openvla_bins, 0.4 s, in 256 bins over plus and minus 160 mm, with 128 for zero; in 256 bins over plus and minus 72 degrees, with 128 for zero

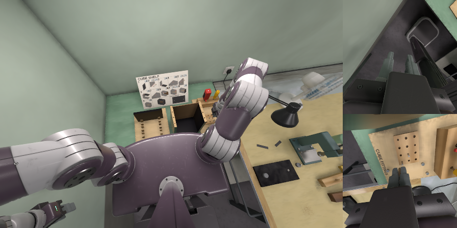R 321 7 940, 1 40 92, -16 -90 40, 6. L -394 366 474, -1 42 91, 77 -58 28, 30. Base. Camera 1848, 0 -42 -91

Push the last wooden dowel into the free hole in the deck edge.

98 132 54 128 128 127 0 128 128 128 128 128 128 80 128 128 128
